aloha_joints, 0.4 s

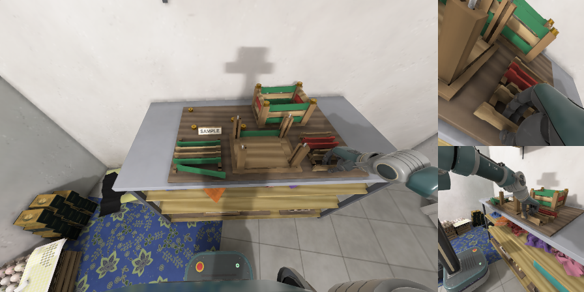R joints 84 102 -103 113 68 -34 22, 425 -469 843, 5 0 -100, 100 -1 5, 15, tips 15 32 125, 24 62 125, 6 62 125, -10 41 66, -22 40 59. Torso joints 640. Base. Camera 127 -31 1358, 63 0 -77, -2 -100 -2
[1.468, 1.782, -1.803, 1.965, 1.185, -0.587, 0.377, 0.16, 0.015, 0.032, 0.125, 0.024, 0.062, 0.125, 0.006, 0.062, 0.125, -0.010, 0.041, 0.066, -0.022, 0.040, 0.059, 0.640, 0.000, 0.000, 0.000]

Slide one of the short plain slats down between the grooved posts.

[1.468, 1.782, -1.802, 1.966, 1.186, -0.588, 0.376, 0.02, 0.015, 0.039, 0.125, 0.024, 0.054, 0.125, 0.006, 0.055, 0.125, -0.010, 0.041, 0.066, -0.021, 0.040, 0.059, 0.640, 0.000, 0.000, 0.000]
